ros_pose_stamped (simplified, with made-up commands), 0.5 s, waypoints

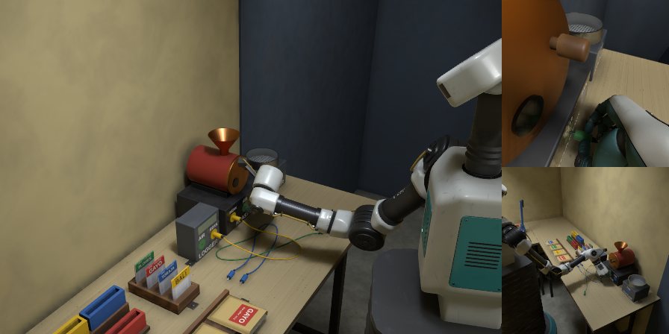R 531 -491 861, 48 -1 -88, -33 -93 -17, 1, tips 17 35 106, 18 57 108, 7 44 64, -10 42 56, -22 42 51. Base. Camera 224 895 1782, 19 -86 -47, -98 -22 0
pose: {position: {x: 0.5307, y: -0.4912, z: 0.8612}, orientation: {x: -0.951, y: 0.184, z: -0.245, w: 0.044}}
gripper: {position: 0.0012}
thumb: {thumb_x: 0.0172, thumb_y: 0.0345, thumb_z: 0.1058}
index: {index_x: 0.0184, index_y: 0.0570, index_z: 0.1079}
middle: {middle_x: 0.0066, middle_y: 0.0445, middle_z: 0.0637}
ring: {ring_x: -0.0098, ring_y: 0.0424, ring_z: 0.0564}
little: {little_x: -0.0215, little_y: 0.0417, little_z: 0.0513}
base: {forward: 0.0000, left: 0.0000, turn_left: 0.000}

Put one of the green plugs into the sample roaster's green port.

pose: {position: {x: 0.5446, y: -0.4901, z: 0.8647}, orientation: {x: -0.951, y: 0.184, z: -0.246, w: 0.044}}
gripper: {position: 0.0000}
thumb: {thumb_x: 0.0216, thumb_y: 0.0622, thumb_z: 0.0860}
index: {index_x: 0.0244, index_y: 0.0310, index_z: 0.0869}
middle: {middle_x: 0.0066, middle_y: 0.0445, middle_z: 0.0627}
ring: {ring_x: -0.0098, ring_y: 0.0434, ring_z: 0.0564}
little: {little_x: -0.0214, little_y: 0.0417, little_z: 0.0505}
base: {forward: -0.0001, left: 0.0000, turn_left: 0.000}
